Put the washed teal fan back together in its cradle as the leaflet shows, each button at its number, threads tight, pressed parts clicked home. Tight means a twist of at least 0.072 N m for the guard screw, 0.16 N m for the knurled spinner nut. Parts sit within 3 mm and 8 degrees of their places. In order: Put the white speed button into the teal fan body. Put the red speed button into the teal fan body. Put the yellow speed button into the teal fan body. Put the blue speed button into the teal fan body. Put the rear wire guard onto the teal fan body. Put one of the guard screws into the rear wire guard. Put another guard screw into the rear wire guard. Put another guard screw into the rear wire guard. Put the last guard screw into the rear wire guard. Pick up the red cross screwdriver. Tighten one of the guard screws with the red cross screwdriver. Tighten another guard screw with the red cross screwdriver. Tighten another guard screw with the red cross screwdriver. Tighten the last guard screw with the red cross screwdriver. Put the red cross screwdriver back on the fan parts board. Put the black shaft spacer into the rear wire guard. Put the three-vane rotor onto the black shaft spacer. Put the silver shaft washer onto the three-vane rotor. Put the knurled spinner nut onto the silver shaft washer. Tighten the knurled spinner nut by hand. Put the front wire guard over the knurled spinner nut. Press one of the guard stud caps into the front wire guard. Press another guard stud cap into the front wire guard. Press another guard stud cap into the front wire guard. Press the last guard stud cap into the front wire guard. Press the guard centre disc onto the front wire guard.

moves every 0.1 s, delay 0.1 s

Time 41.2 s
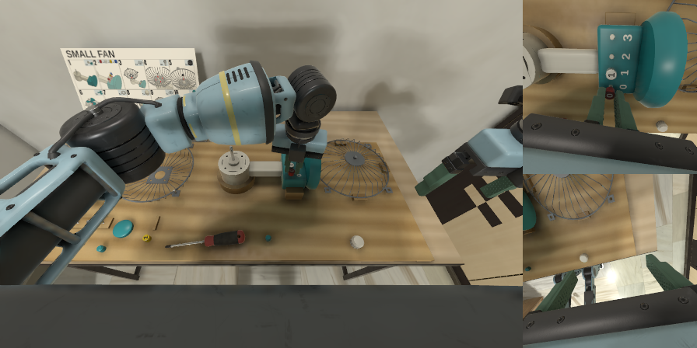C555 R589576291500600500600500497110e643536239 L522601324500600500598500478015e448550301 E500555

L500505500
L499506500
L500500500
hold
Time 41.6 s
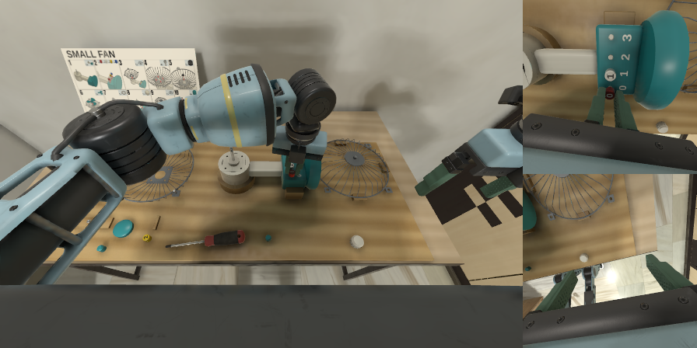C555 R589576291500600500600500497110e643536239 L522602324500600500598500478015e449551301 E500555

L500500501
hold
hold
hold
L500499502500501500500
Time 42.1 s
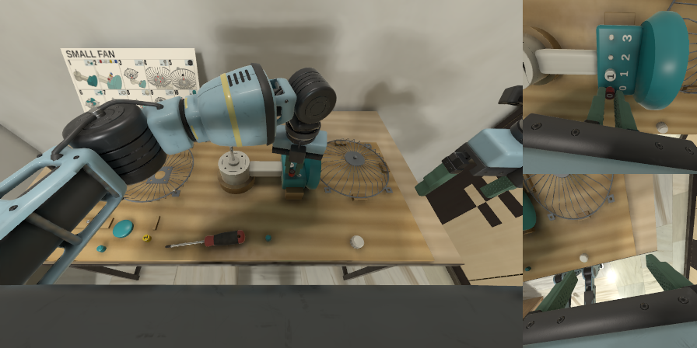C555 R589576291500600500600500497110e643536239 L522602324500600500598500478015e449551300 E500555

L500497503
hold
hold
hold
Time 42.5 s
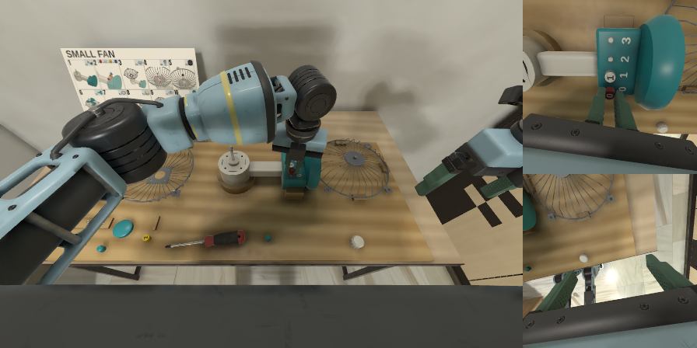C555 R589576291500600500600500497110e643536239 L522601325500600500597500478015e449550300 E500555

L500501500
L500503500
L500506500
L500506500
L500500500
